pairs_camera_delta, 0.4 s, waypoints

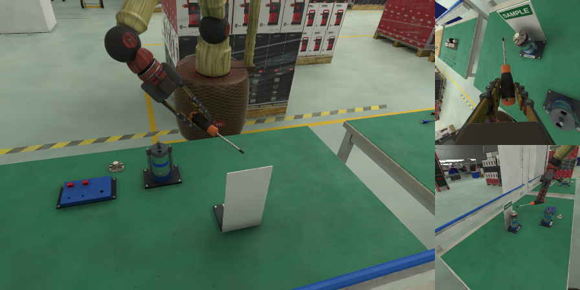R -56 -76 798, 60 58 54, -67 74 -6, 33. Base. Camera 677, 4 -80 -60

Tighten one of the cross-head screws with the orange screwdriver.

position x=-45 y=-22 z=-14 rotation rx=+20.0 ry=+21.7 rz=+13.7 grip=-12
